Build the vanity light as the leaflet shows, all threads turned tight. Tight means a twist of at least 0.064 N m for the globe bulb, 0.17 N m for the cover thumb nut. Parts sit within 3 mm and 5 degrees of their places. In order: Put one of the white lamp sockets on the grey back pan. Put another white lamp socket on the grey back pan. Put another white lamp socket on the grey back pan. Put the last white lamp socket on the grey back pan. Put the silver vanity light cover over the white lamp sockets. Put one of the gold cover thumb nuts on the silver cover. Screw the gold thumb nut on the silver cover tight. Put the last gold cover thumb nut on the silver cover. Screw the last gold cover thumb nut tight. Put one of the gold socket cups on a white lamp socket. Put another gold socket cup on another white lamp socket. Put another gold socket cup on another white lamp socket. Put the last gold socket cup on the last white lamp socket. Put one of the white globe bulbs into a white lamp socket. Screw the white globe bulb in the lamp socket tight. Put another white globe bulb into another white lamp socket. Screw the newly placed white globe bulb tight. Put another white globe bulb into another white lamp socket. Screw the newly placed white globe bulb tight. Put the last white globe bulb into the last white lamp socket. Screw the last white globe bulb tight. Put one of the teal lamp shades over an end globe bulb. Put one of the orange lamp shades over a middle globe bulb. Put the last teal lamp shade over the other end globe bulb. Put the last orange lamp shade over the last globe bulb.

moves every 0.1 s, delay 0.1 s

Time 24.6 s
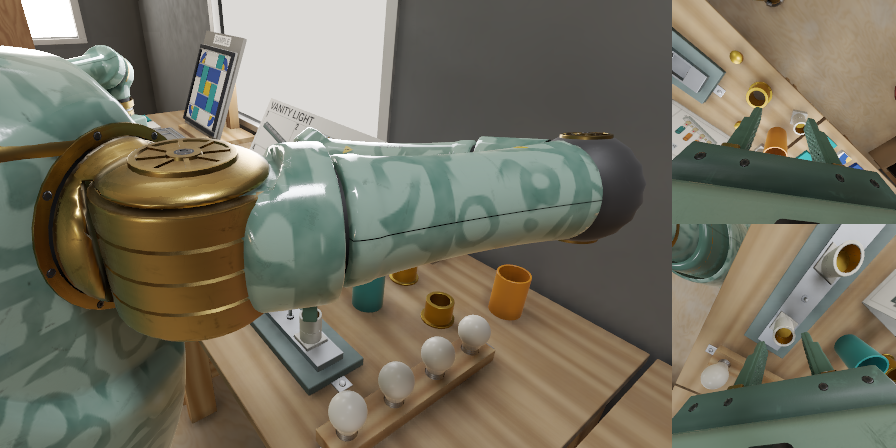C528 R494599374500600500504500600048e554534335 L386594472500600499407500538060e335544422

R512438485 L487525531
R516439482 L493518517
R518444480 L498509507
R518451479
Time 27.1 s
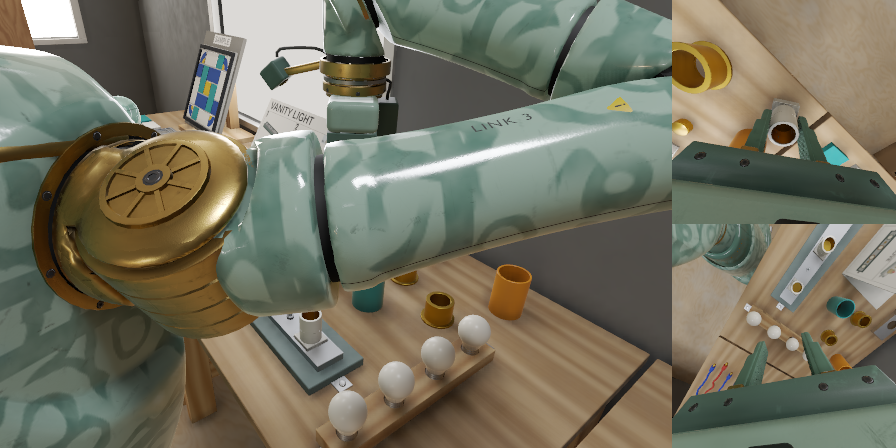C528 R506555362500600500504500600048e557516313 L380619487500600500407500538033e346556424

L500499499500500500490
L501490499500500500490
L503479497
L514467487500503500500
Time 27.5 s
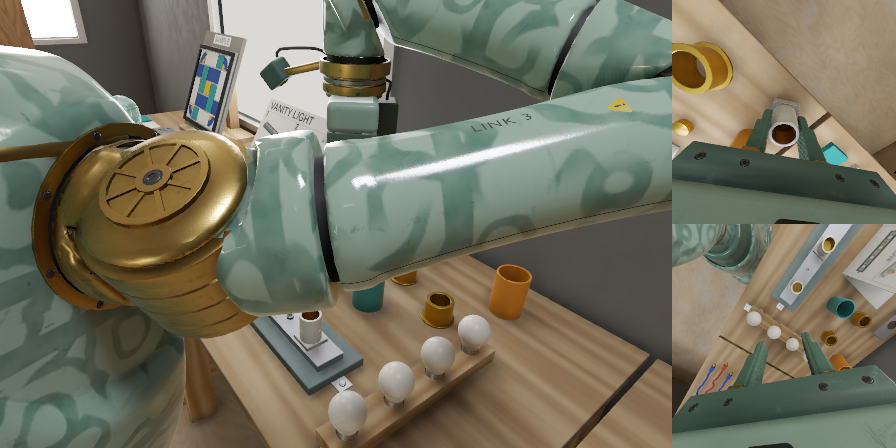C528 R506555362500600500504500600048e557516313 L381618487500600500407500538033e346555424

L526461477500506500500
L534461470500507500500
L538463466499508500500
L541464464499508500500
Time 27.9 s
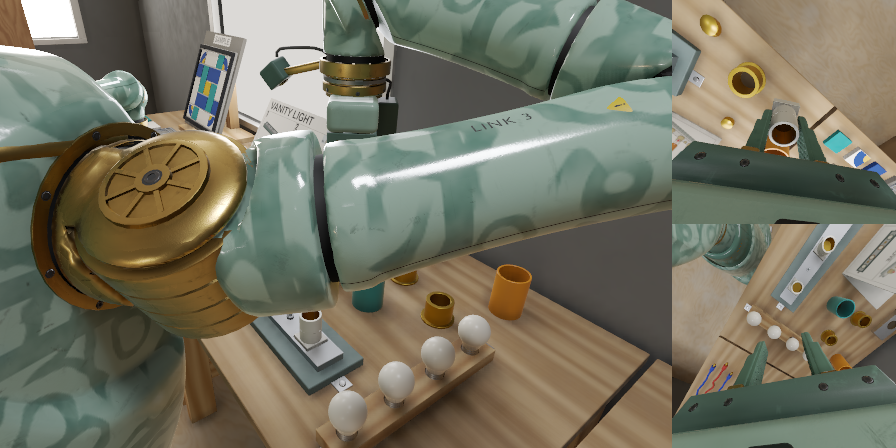C528 R506555362500600500504500600048e557516313 L391603478500600501410500544033e342550424

L542466463499508500500
L544471461499509500500
L545478460499510500500
L547487459500510500500
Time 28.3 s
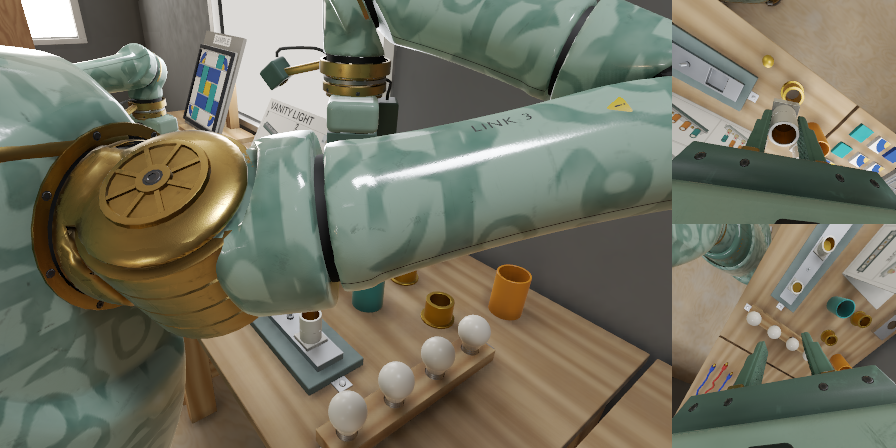C528 R506555362500600500504500600048e557516313 L409589463500600500416500555033e347543427

L549495458500510500500
L548505458499510500500
L547514459499510499500
L545521461500509499500e537516499
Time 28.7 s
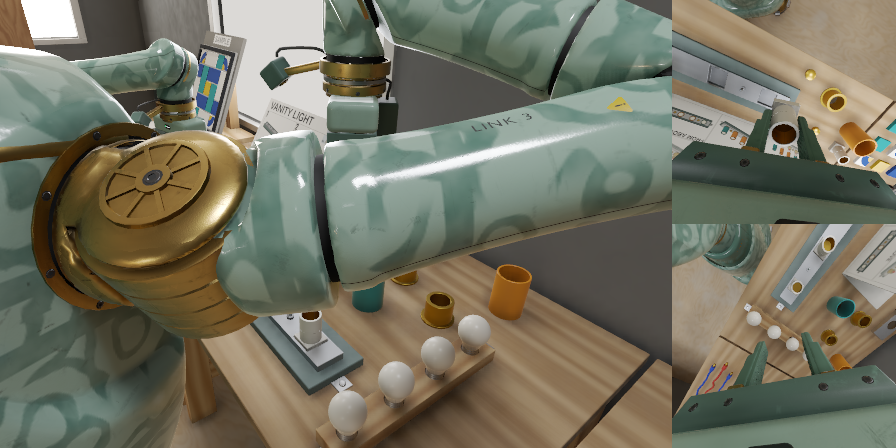C528 R506555362500600500504500600048e557516313 L430587445499600500426499567033e360540430

L543525461500509499500e539520496
R500500499 L541525464500509499500e538520493
L536524468500508500500e535519492
L525521478500505500500
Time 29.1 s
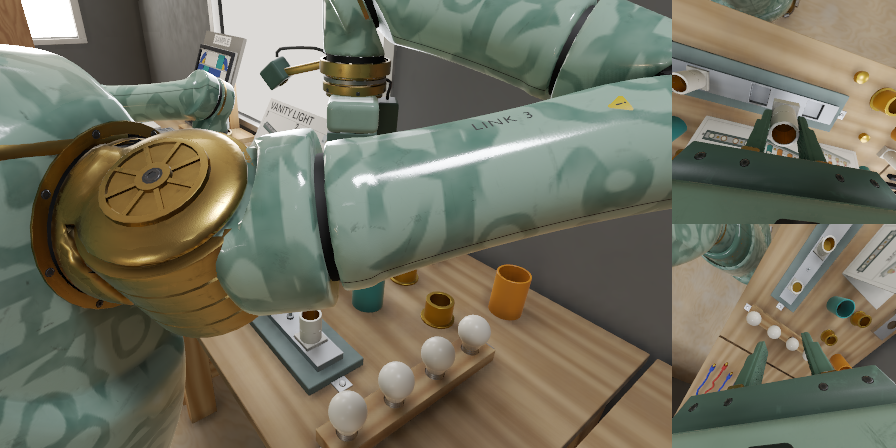C528 R506555362500600500504500600048e557516313 L449597429500600500436500577033e377548428

L513517489
L504509496
L500502498
hold
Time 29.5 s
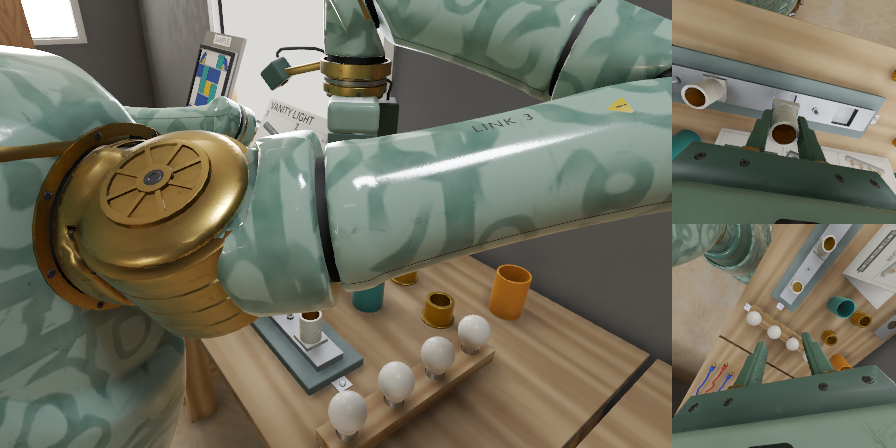C528 R506555362500600500504500600048e557516313 L456605423500600500439500579033e385553426

L500499500
L500501500
L500508500500501500500
L499516500
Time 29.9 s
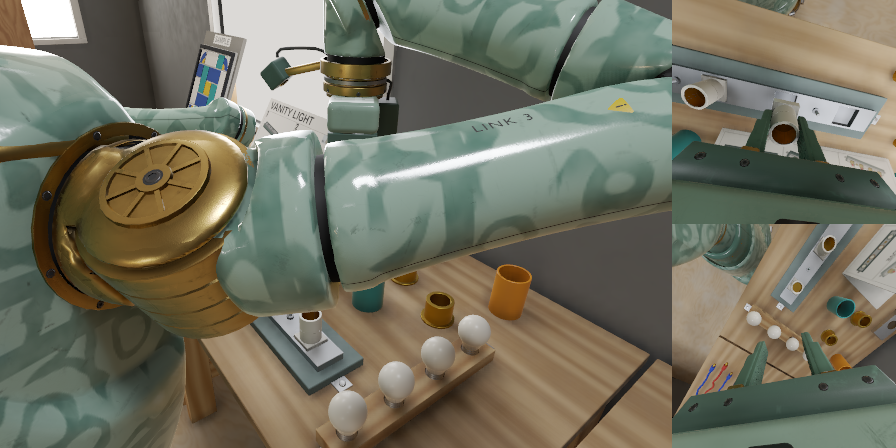C528 R506555362500600500504500600048e557516313 L457605423500600500439500579033e385553426

L499518500
L499517500500501500500
L499514499
L500511500500500500500
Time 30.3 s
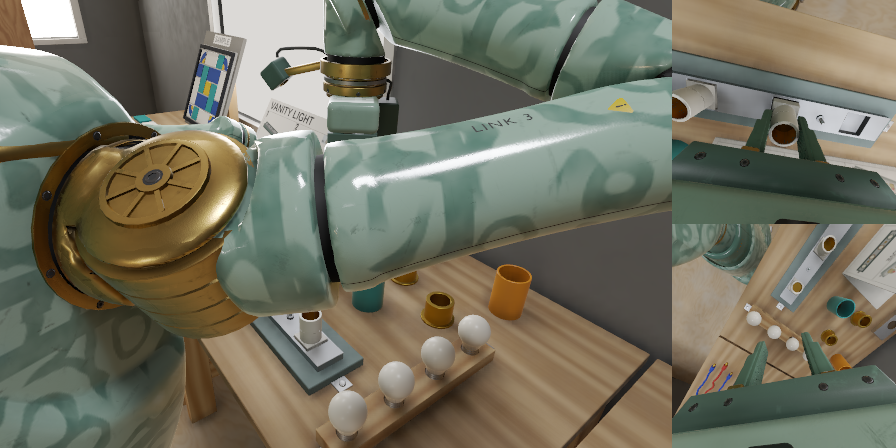C528 R506555362500600500504500600048e557516313 L456613423499600499440500580034e384558425

L499507500
hold
hold
L500500500500500501514
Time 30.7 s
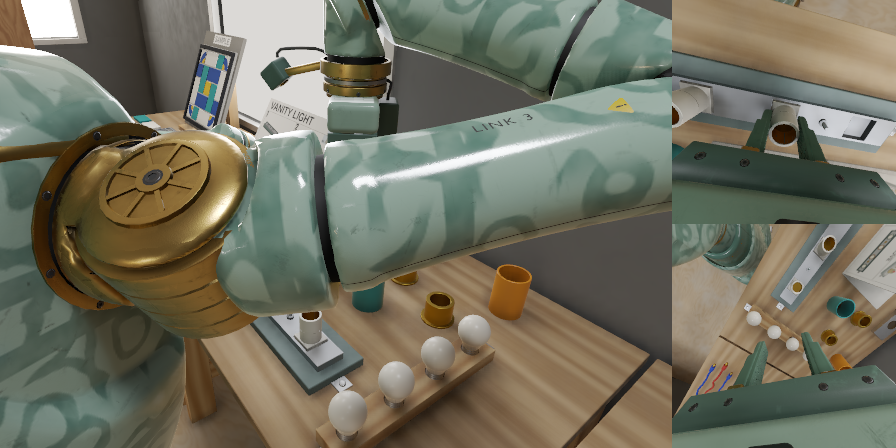C528 R506555362500600500504500600048e557516313 L456615423500600499440500580033e384560424

hold
hold
hold
L499498500
L499488500
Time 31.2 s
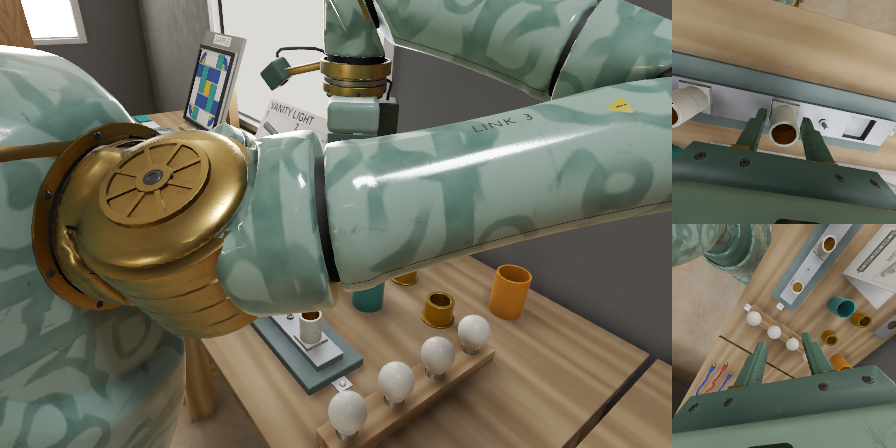C528 R506555362500600500504500600048e557516313 L456615423499600499440500580047e385560424

L500477501
L503466508500499500500
L506460516500499500512
L507468517500499499500e507482502
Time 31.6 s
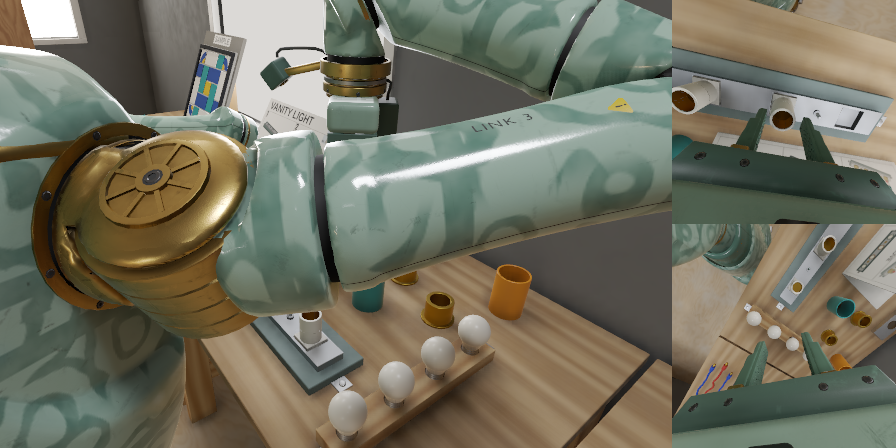C528 R506555362500600500504500600048e557516313 L457606424499600500440500580047e385553426

L506481515
L503492508
hold
L500499500
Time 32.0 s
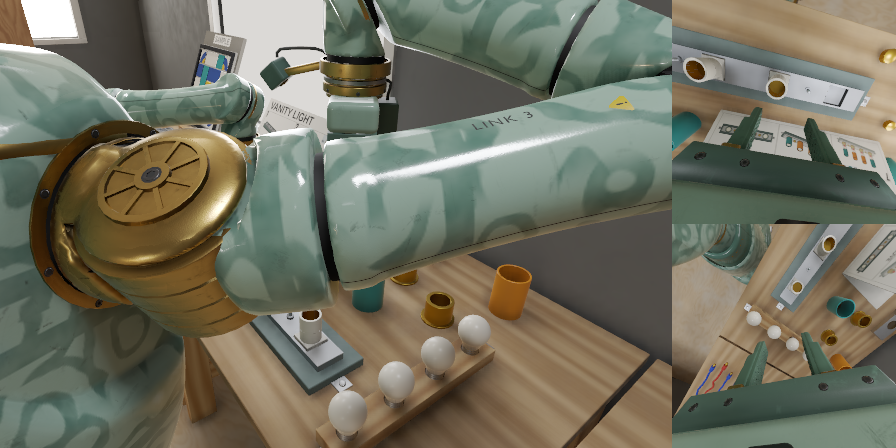C528 R506555362500600500504500600048e557516313 L459597431500600499439500579059e388548426

hold
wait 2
B501501501
B503502503
B506505505
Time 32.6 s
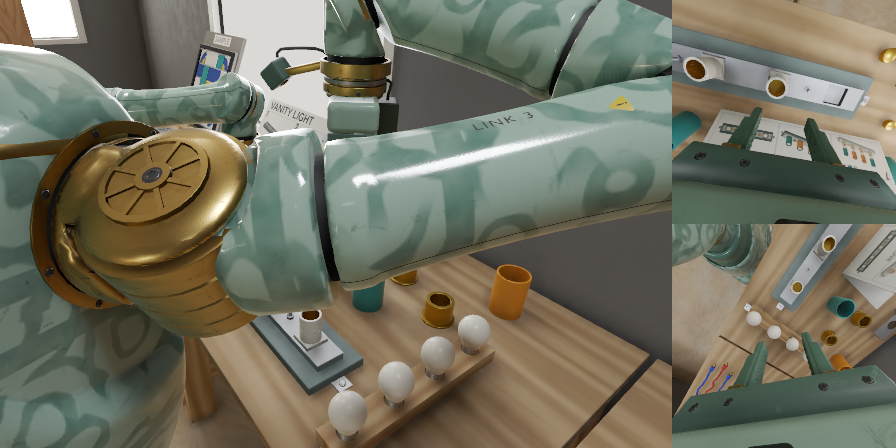C528 R506555362500600500504500600048e557516313 L459596431500600500439500579059e387548427

B510508508
B513510511
B516512513
B518514515
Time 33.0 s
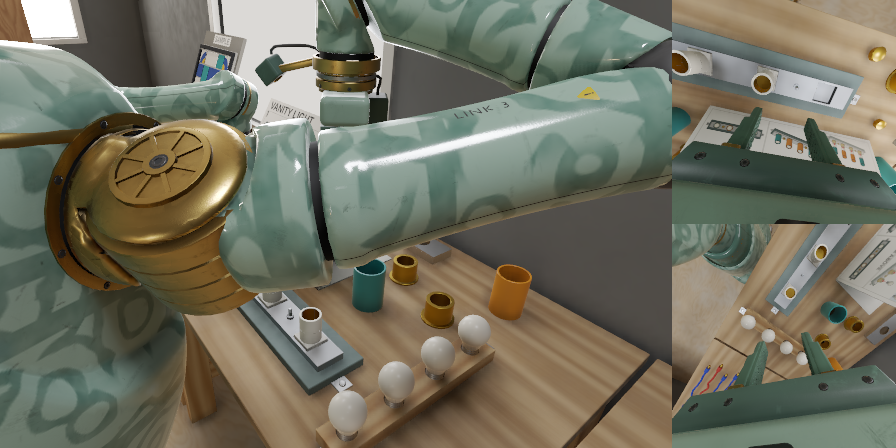C528 R503555369500600500501500600048e555516321 L455597437500600500437500578059e383548431

B521516517
B522518519
B523519520
B524520521
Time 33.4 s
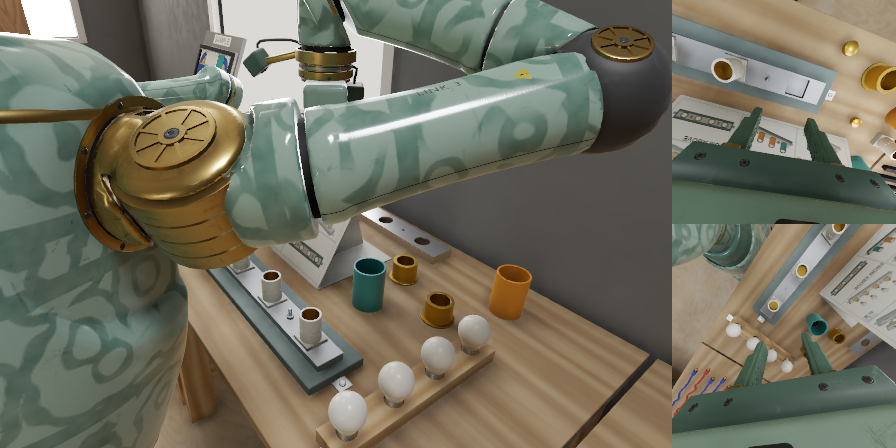C528 R497555384500600500496500600048e551516339 L445597449500600500433500574059e374548439

B526520522
B526520522
B525520521
B524520520
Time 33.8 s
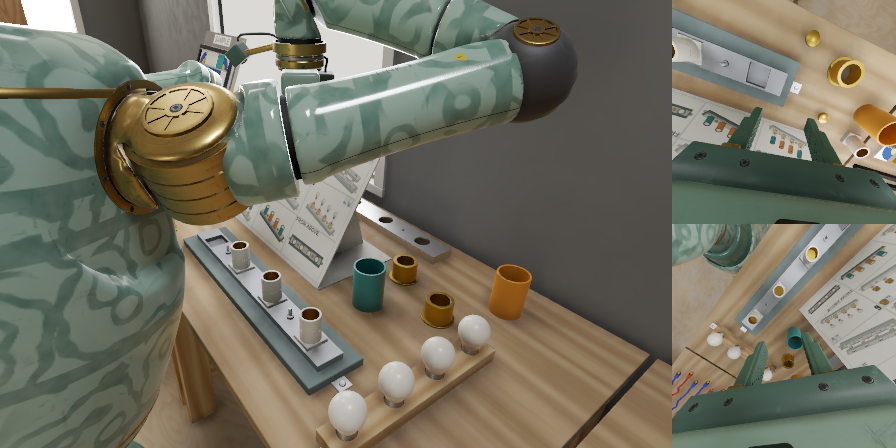C528 R487555402500600500489500599048e545516361 L432597464500600500428500570059e361548450

B523518519
B521517518
B519515517
B517513515
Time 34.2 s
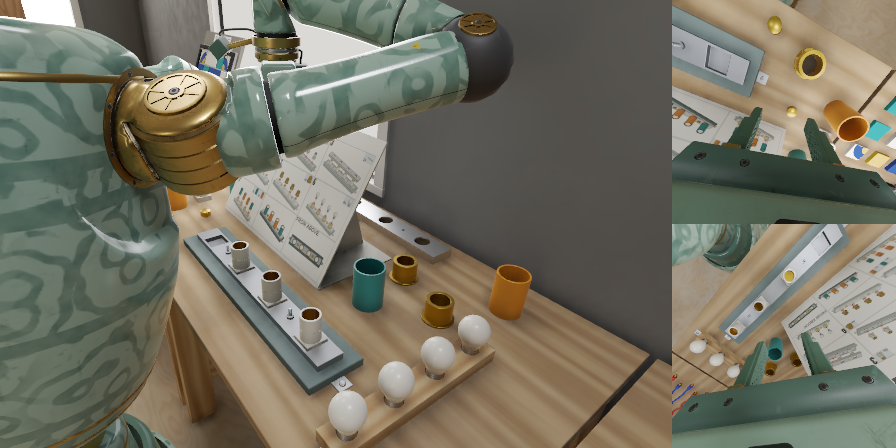C528 R478555419500600500484500599048e538516381 L418597477500600500424500566059e349548458

B515511512
B511509509
B508507507
B505504504
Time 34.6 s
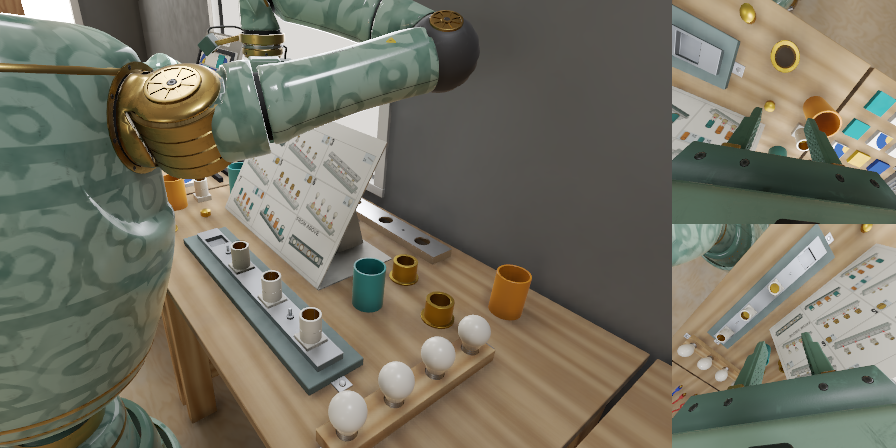C528 R471555429501600500480500598048e533516393 L410597485500600499422500563059e341548464

hold
hold
hold
hold
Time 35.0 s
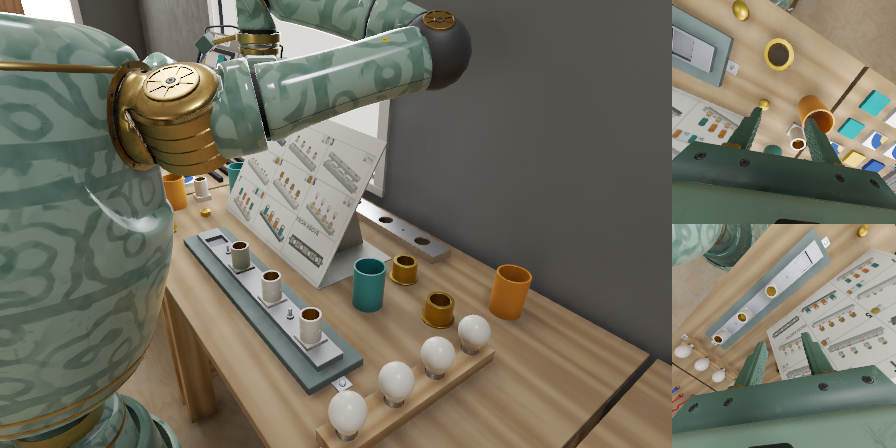C528 R470555431500600500479500598048e531516396 L408597486500600500422500562059e340548465

hold
hold
hold
L501501508
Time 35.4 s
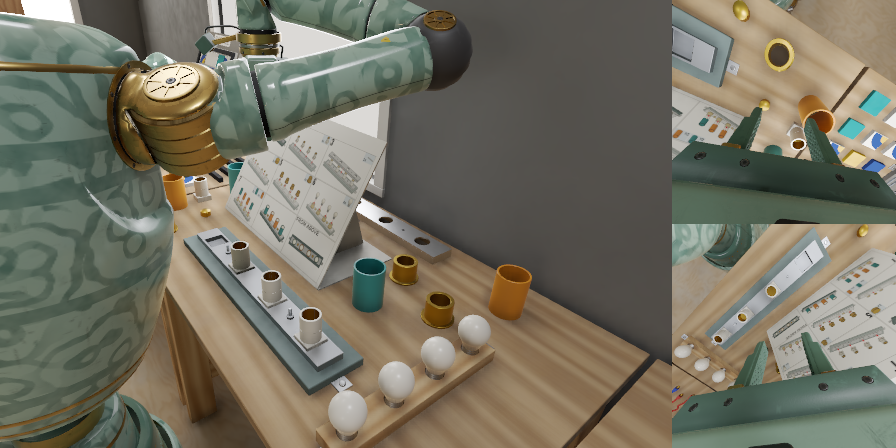C528 R470555431500600500479500598048e532516396 L408597486500600500422500562059e340548465

L502503518
L504506531500499500500
L505508541
L505512543501499500500
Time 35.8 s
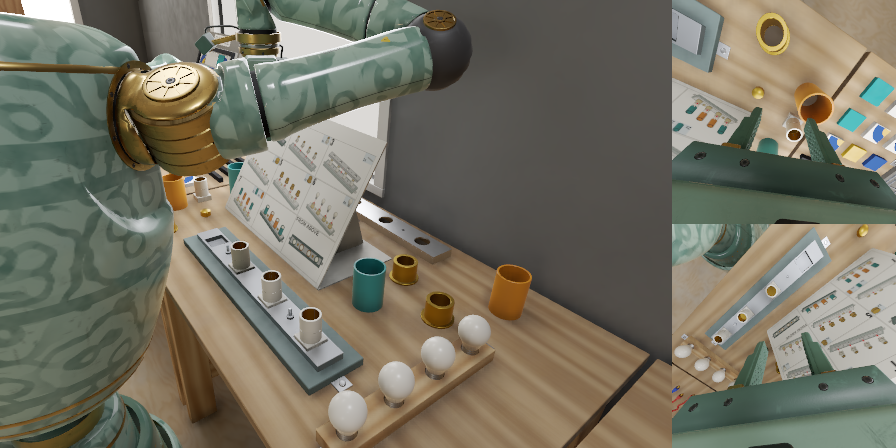C528 R470555430501600500479500598048e532516396 L409599497500600499421500561059e344548464

L504515538501499500500
L503516525
L501514512
L500508505
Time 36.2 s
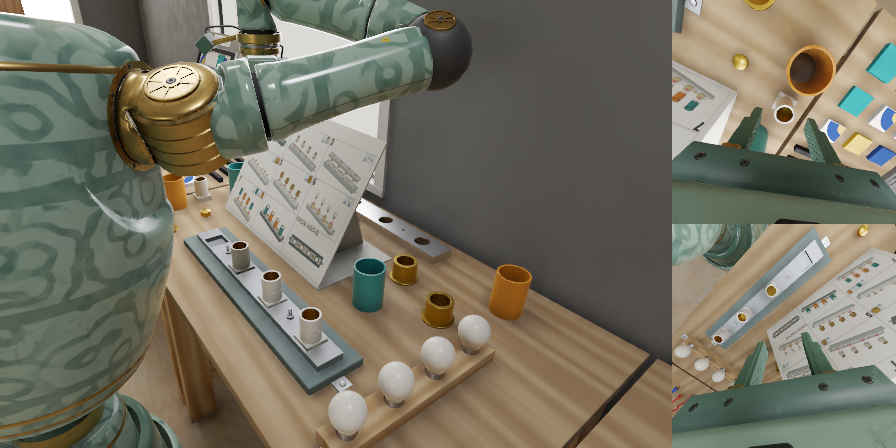C528 R470555431501600500479500598048e532516396 L411605510500600499420500561059e357549462

hold
hold
hold
L501507500
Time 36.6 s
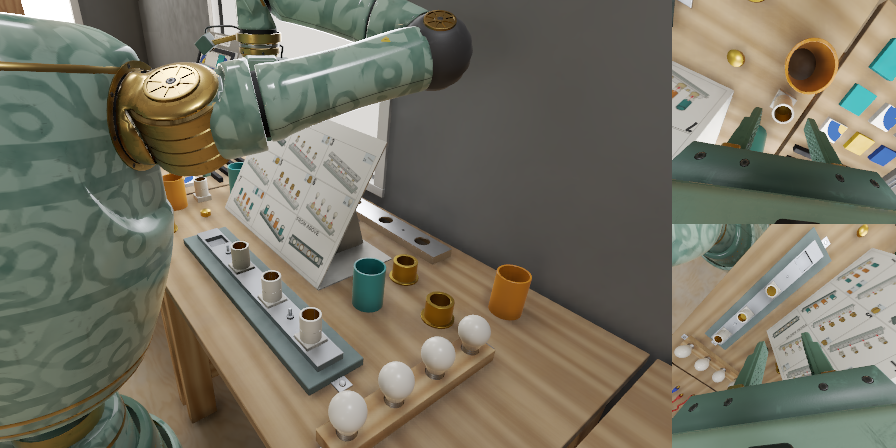C528 R470555431500600500479500598048e532516396 L411606511500600500420500561059e358550462

L501516500
L501523500
L500525501
L500521500
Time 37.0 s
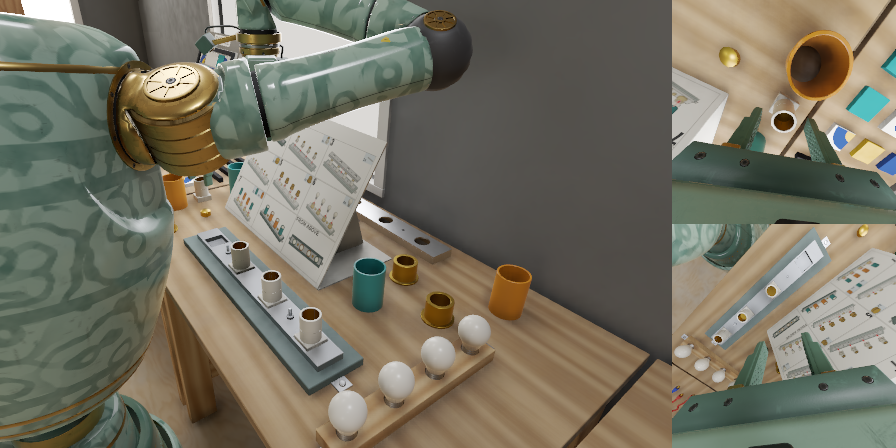C528 R470555431500600500479500598048e532516396 L411614511500600500420500560059e360553461

L500516500501500499460
L500508500501500499460
L500502500500500500460
L500499499500500500467
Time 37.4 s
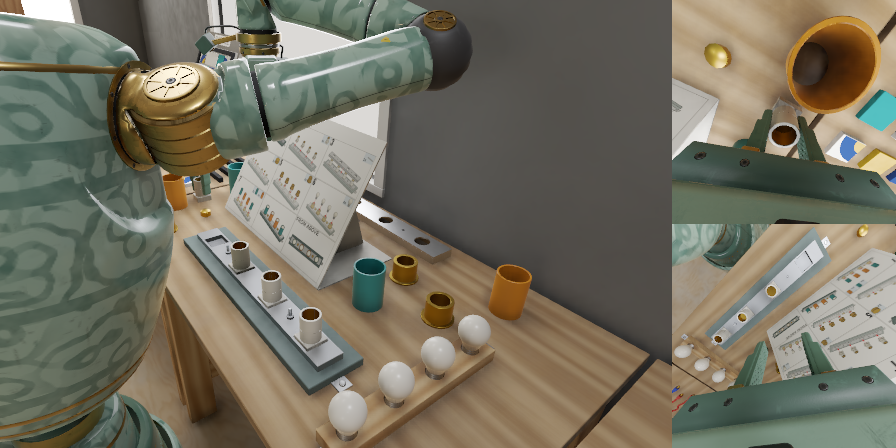C528 R470555431500600500479500598048e532516396 L411620511500600500420500561033e361556459

L500498499
L500490499
L501481497
L505473486500499500500
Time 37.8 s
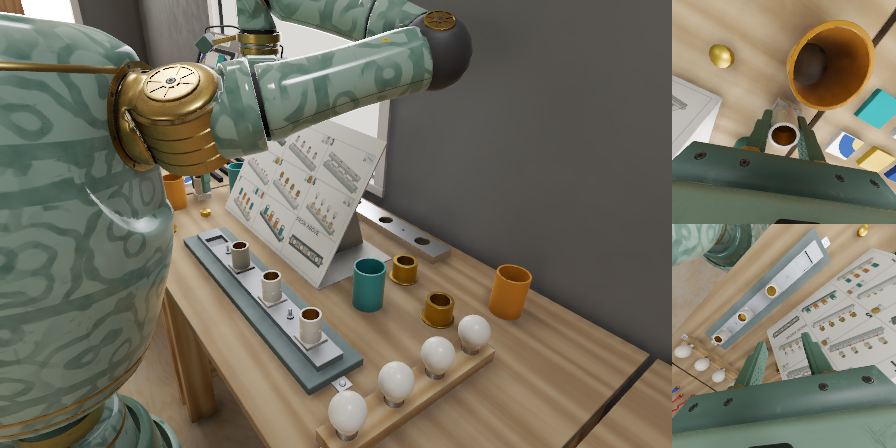C528 R470555431500600500479500598048e532516396 L411617511500600500420500561033e361555460

L511468472
L515471460
L518477452499499501500
L521484447499498500500
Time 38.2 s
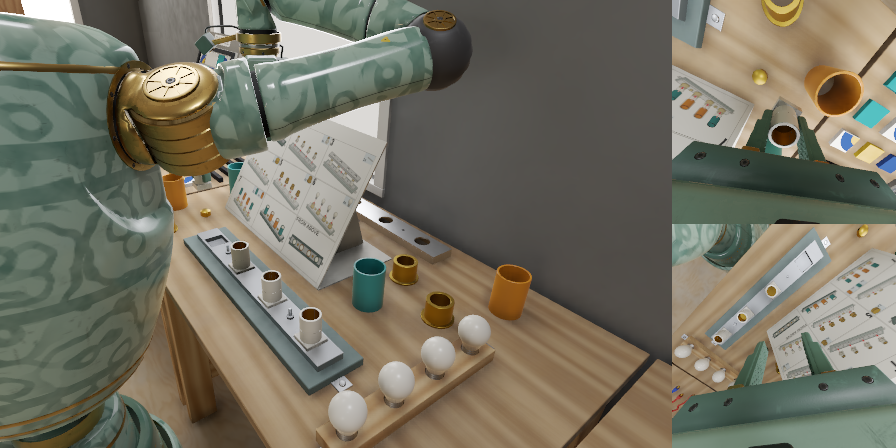C528 R470555431500600500479500598048e532516396 L417605498501600501420500560033e354553462

L522490445499498500500
L522494445
L522496445499499500500
L522499444499498500500
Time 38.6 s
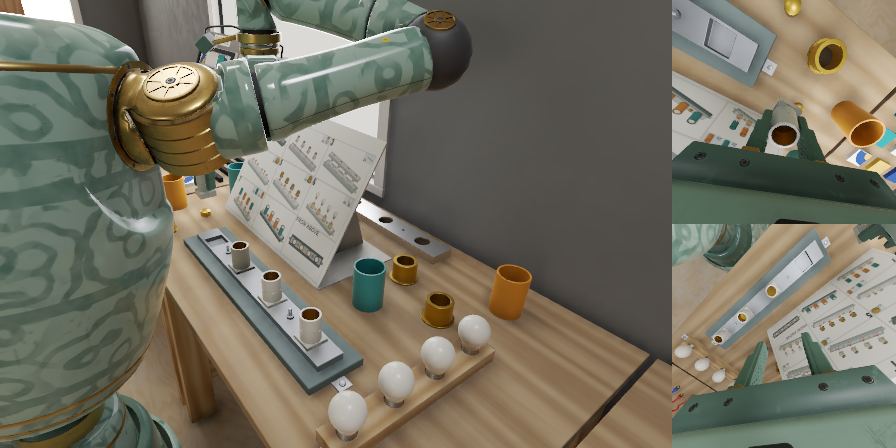C528 R470555431500600500479500598048e532516396 L426601475500600501418500558033e354551462

L522501444
L520501449499499500500
L517502456
L512506469
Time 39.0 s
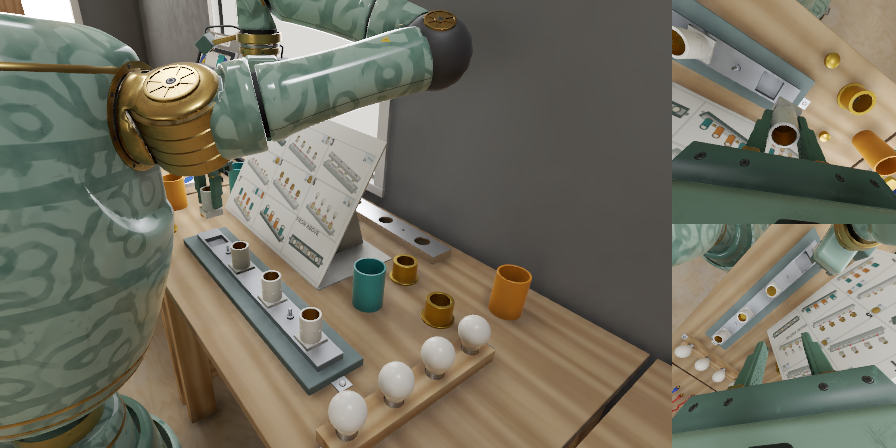C528 R470555430500600500479500598048e532516396 L435602453500600500417500556033e362550461

L506509484500499500500
L502506493
L501501498
hold
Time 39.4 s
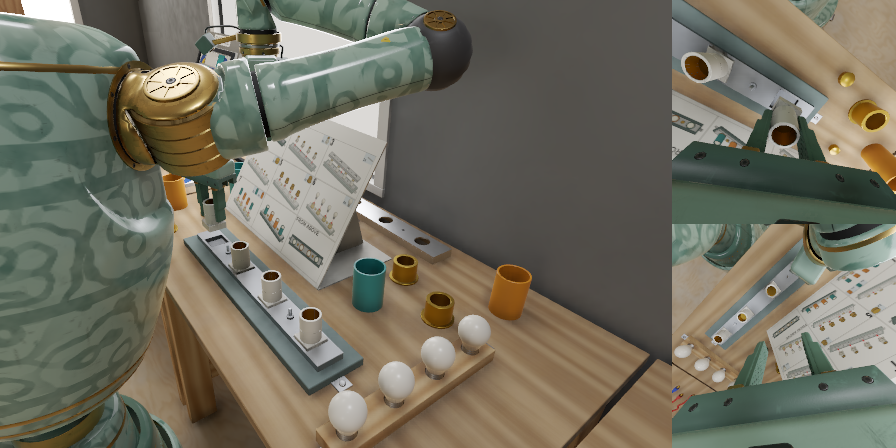C528 R470555431500600500479500598048e532516396 L438605446500600500417500555033e367551459

hold
L499509500500501500500
L499519500
L500520500500501500500
L500517500e499516495
